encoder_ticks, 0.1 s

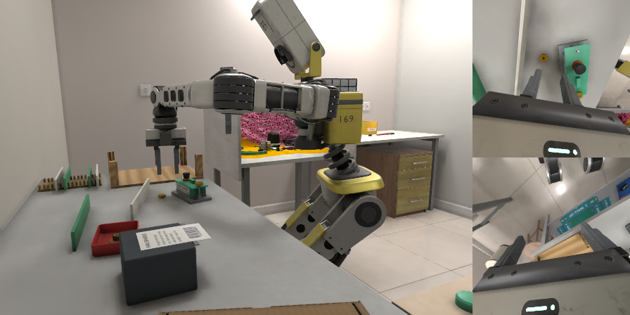R joints 100 52 -76 130 -71 103 -99, 309 -171 915, 0 0 -100, 0 100 0, 110. L joints 96 41 -94 93 -85 90 -28, 482 189 831, 0 0 -100, -98 -17 0, 38. Torso joints 261. Base. Camera 284 1124 1022, 0 -99 -17, -100 1 -2
3188,2638,1182,3522,1242,3215,918,110,3142,2512,979,3101,1076,3071,1725,38,261,0,0,2048

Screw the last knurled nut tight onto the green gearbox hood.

3189,2637,1183,3521,1243,3215,917,110,3128,2471,970,3036,1069,3056,1899,38,260,0,0,2048
